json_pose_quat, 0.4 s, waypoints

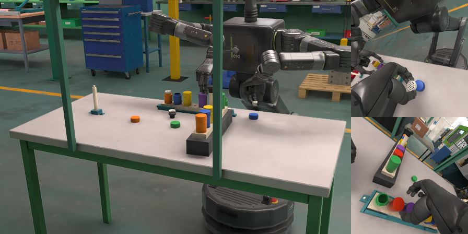R 392 -20 114, 0 0 -100, 100 2 0, 52, tips 15 13 124, 23 80 126, 6 80 125, -10 42 63, -22 39 58. L 353 192 80, 0 0 -100, 47 88 0, 23, tips 15 -25 124, 24 -64 125, 6 -64 125, -10 -43 56, -22 -42 51. Base. Camera 1934 921 632, -76 -56 -34, -58 81 -3
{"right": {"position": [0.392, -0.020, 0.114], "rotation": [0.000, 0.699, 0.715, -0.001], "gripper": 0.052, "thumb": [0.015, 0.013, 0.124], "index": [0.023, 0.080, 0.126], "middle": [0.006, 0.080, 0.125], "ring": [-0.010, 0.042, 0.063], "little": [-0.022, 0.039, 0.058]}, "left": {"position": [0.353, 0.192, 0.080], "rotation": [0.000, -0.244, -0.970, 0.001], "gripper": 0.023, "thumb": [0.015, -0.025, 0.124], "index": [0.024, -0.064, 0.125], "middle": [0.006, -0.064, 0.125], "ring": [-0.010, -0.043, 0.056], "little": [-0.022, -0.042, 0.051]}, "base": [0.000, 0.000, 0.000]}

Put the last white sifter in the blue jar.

{"right": {"position": [0.420, -0.071, 0.117], "rotation": [0.000, 0.499, 0.866, 0.000], "thumb": [0.015, 0.012, 0.124], "middle": [0.007, 0.080, 0.125], "ring": [-0.010, 0.040, 0.066], "little": [-0.022, 0.039, 0.059]}, "left": {"position": [0.367, 0.100, 0.108], "rotation": [0.003, -0.395, -0.919, 0.001], "gripper": 0.007, "thumb": [0.016, -0.045, 0.119], "index": [0.022, -0.054, 0.122], "middle": [0.006, -0.055, 0.122], "ring": [-0.011, -0.043, 0.056], "little": [-0.021, -0.041, 0.052]}}
